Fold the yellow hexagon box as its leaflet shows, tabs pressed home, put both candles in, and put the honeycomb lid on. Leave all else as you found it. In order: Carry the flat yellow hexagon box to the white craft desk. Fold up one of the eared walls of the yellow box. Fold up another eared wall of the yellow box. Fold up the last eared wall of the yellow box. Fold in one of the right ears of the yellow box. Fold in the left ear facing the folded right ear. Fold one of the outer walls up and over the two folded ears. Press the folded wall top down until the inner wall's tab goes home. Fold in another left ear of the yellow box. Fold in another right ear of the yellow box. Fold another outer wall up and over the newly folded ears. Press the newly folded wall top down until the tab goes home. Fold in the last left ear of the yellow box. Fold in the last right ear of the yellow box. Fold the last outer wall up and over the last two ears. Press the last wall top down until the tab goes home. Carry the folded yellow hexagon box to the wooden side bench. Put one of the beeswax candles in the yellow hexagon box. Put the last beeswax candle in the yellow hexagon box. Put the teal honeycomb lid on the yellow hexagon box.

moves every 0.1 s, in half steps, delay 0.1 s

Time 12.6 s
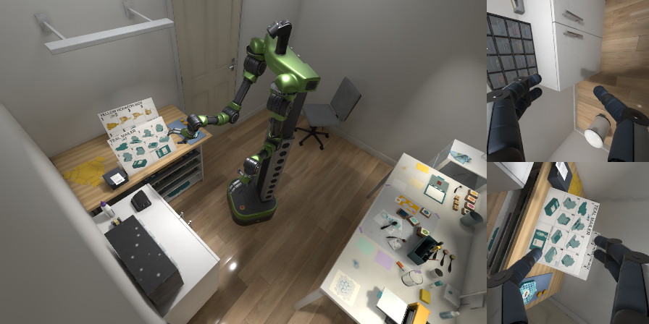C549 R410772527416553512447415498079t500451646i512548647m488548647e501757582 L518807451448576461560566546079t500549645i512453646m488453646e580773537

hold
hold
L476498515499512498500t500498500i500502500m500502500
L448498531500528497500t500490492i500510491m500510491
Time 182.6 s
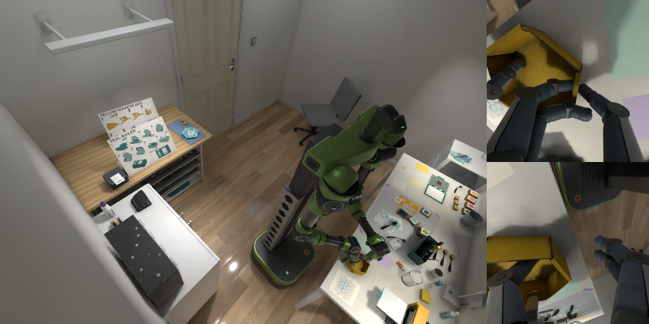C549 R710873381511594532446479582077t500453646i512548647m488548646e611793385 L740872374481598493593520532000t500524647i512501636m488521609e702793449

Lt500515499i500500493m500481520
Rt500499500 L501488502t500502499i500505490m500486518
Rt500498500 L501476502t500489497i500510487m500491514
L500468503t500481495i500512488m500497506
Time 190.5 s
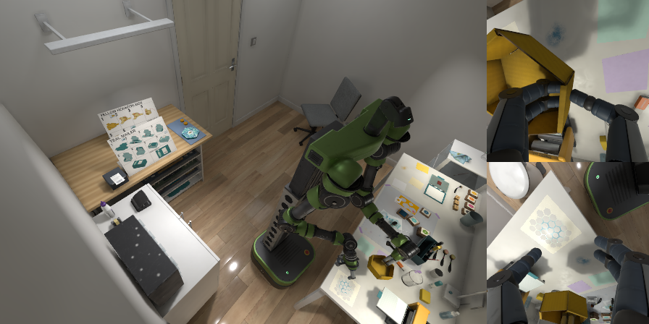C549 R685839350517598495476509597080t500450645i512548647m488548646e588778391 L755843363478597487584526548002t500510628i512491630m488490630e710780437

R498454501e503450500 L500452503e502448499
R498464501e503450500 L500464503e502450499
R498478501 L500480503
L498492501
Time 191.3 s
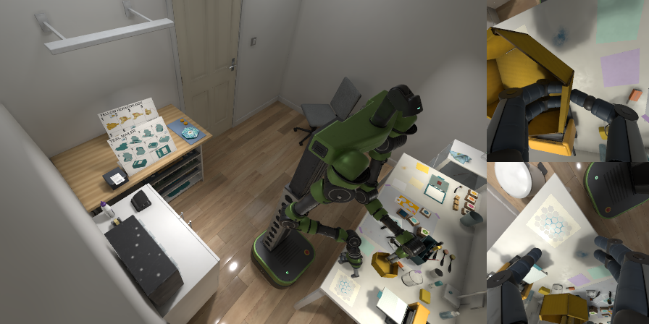C549 R685830350517598495476509597080t500450645i512548647m488548646e588768391 L755834363477597487584526548002t500510629i512491630m488490630e710769437

B492498494
B487497491
R495498504 B483497488
B479496485
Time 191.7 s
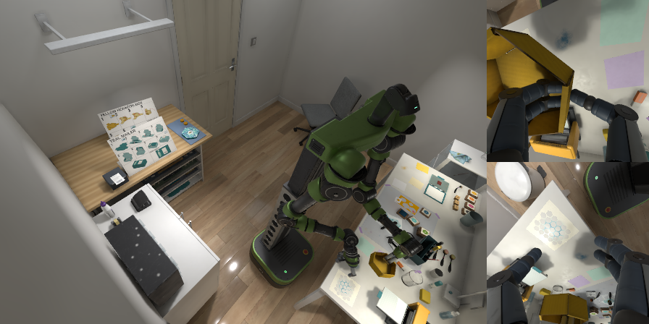C549 R680830351517598495478509597080t500450645i512548647m488548646e585768394 L750834363477597488585526546002t500510629i512491630m488490630e707769438

B475495482
B471494479
B467494476
B463493474
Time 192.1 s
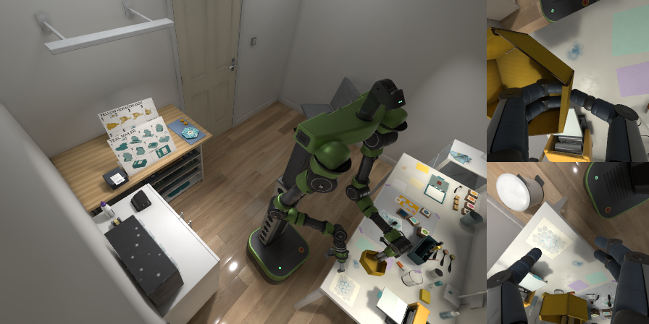C549 R666830357516598494484509598080t500450645i512548647m488548646e574768404 L736834365477597489588526541002t500510629i512491630m488490630e698769441

B459492471
B456491468
B452491466
B449491464
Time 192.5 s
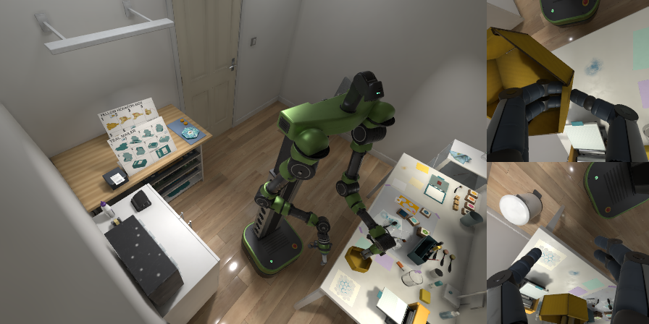C549 R643830367516598493493509599080t500450645i512548647m488548646e557768422 L715834368476597492591526532002t500510629i512491630m488490630e685769448

B446491462
B443490459
B440489457
B438489456
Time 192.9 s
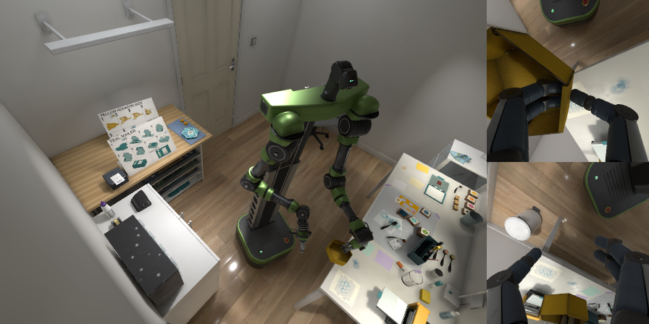C549 R616830383515598491505509600080t500450645i512548647m488548646e538768448 L687834376475597495594526521002t500510629i512491630m488490630e667769458

B436489454
B434489453
B432489452
B431489450
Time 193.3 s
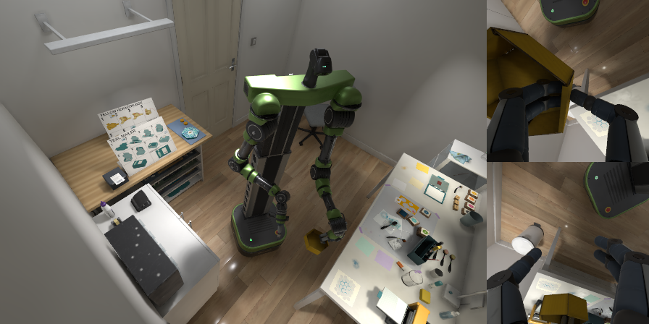C549 R586830406514598489519509598080t500450645i512548647m488548646e519768481 L656834389474597498596526508002t500510629i512491630m488490630e648769473

Li500504498m500505497 B430488449
B428488449
B427488448
B427488448
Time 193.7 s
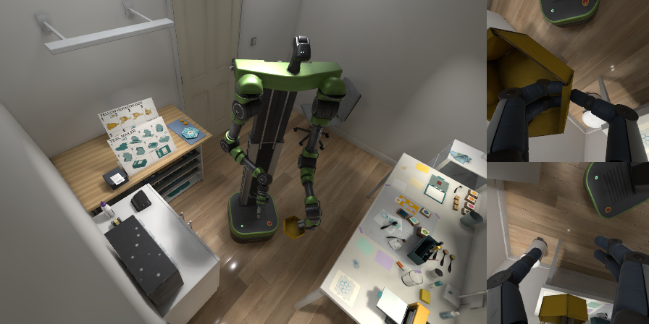C549 R559830436512598487534508594080t500450645i512548647m488548646e503768520 L624834409474597502596526492002t500510629i512491630m488491630e630769492

B427487448
B427488448
B427488447
B427488448
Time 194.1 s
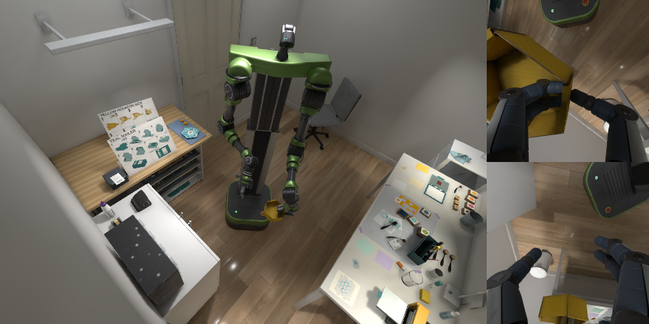C549 R535830472509598485549509587080t500450645i512548647m488548646e494768563 L595834434475597506594526477002t500510629i512491630m488491630e614769515

B428488449
B429488449
B430488450
B432488451
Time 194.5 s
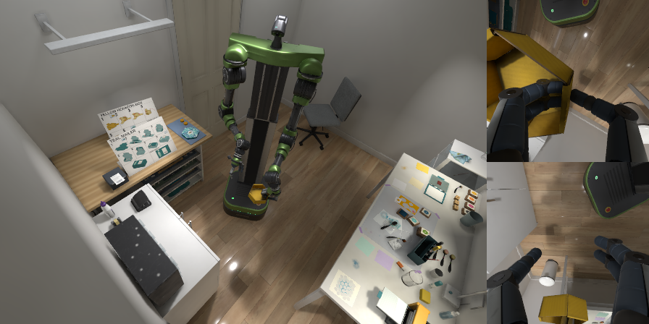C549 R517830510507598484562509578080t500450645i512548647m488548646e492768606 L571834463477597510589526462002t500510629i512491630m488491630e603769540

B434489453
B436489454
B438489456
B441490457
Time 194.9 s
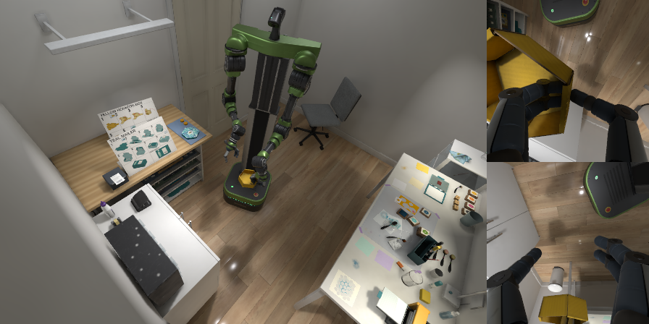C549 R507830546504598483573509568080t500450645i512548647m488548646e495768646 L553834492478597513583526450002t500510629i512491630m488491630e596769564

B443490459
B446490461
B449491464
B452492466
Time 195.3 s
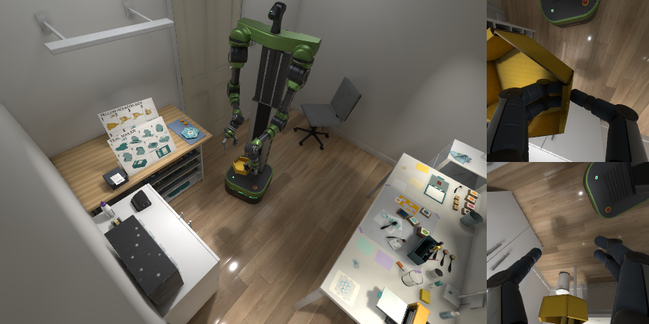C549 R502830578502598482580509559080t500450645i512548647m488548646e504768680 L541834519480597516576526440002t500510629i512491630m488491630e593769586

B455492468
B459492471
B463493474
B467493476
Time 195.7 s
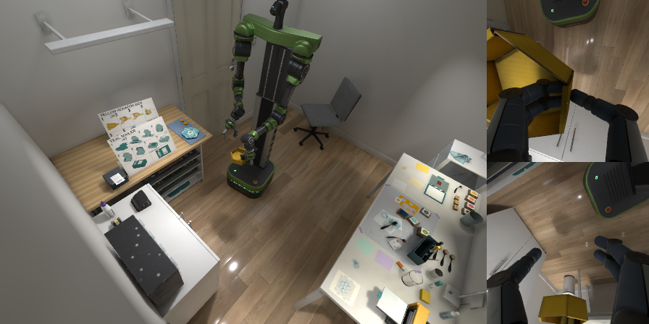C549 R502830604500598482586509551080t500450645i512548647m488548646e513768705 L535834541482597518570526433002t500510629i512491630m488491630e592769603

B471494478
B475495482
B479496485
B483496488
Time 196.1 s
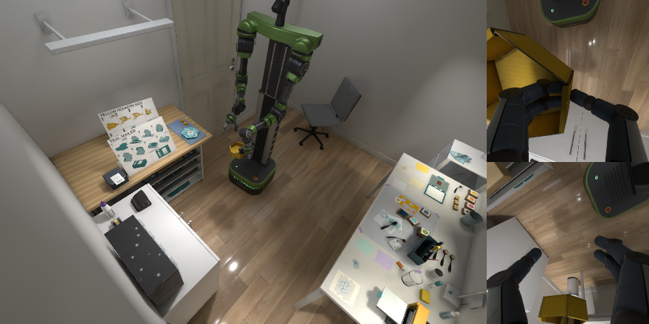C549 R502830620499598482589509545080t500450645i512548647m488548646e520768722 L532834555483597519565526429002t500510629i512491630m488491630e593769614

B487497490
B491498494
B496499497
Lt500494496m500504498 B501497495
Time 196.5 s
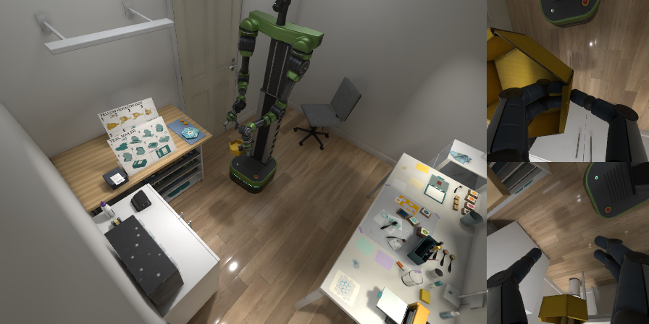C549 R503830627499598482590509543080t500450645i512548647m488548646e524768729 L531834561483597519564526427002t500510629i512491630m488491630e593769619

B508489484
B516477470
B522465456
B527457445
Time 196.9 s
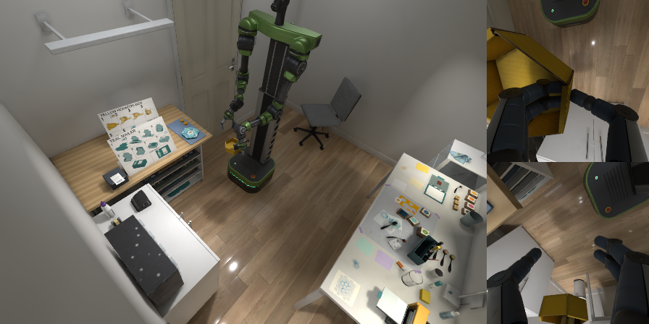C549 R493829631497598483592509537080t500450645i512548647m488548646e521768732 L516834564483596521559527423002t500510629i512491630m488491630e584769619

B530451438
B531449435
B530449436
B528454440
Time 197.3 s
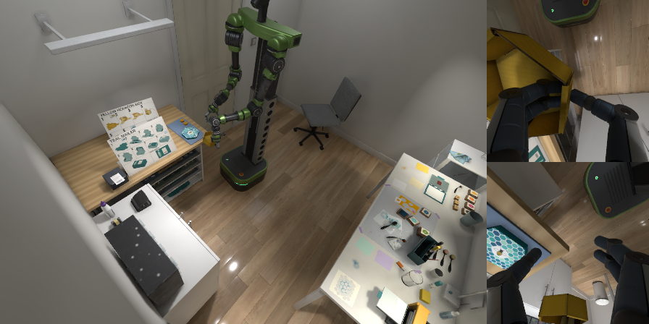C549 R457830653495598483598508519080t500450645i512548647m488548646e506768745 L467834582489597523543526413002t500510629i512491630m488491630e548769623

B525460448
B519470459
B513480473
B505492488
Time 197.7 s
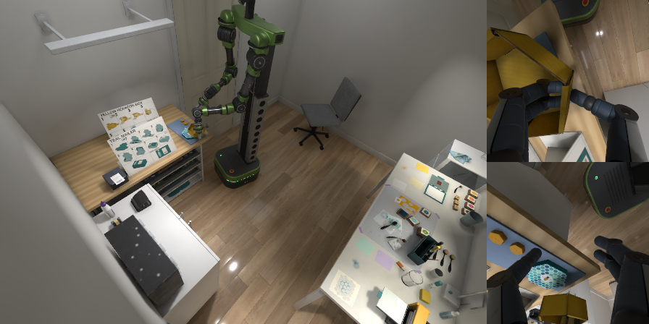C549 R435830674493598484600508504080t500450645i512548647m488548646e496768759 L435834602493597524530525408002t500510629i512491630m488491630e518769631

hold
hold
hold
hold
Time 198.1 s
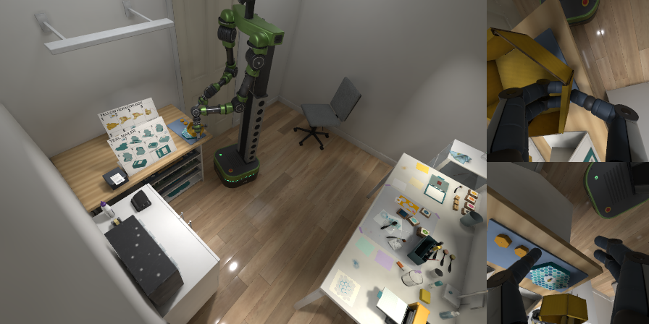C549 R435829674492598485600509504080t500450645i512548647m488548646e495768761 L434834603492597525529526408002t500510629i512491630m488491630e515769632

hold
hold
hold
hold
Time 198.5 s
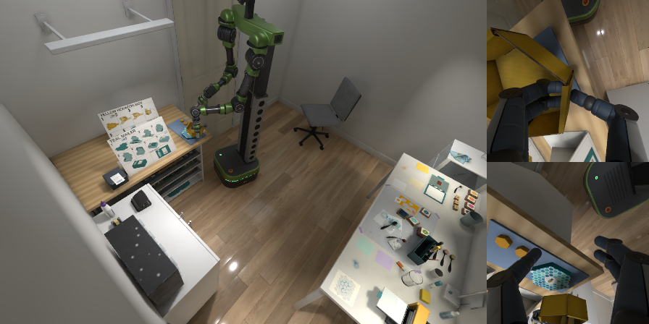C549 R434830675492598484600508503080t500450645i512548647m488548646e495768760 L433834603493597525529526408002t500510629i512491630m488491630e514769632

hold
hold
hold
hold
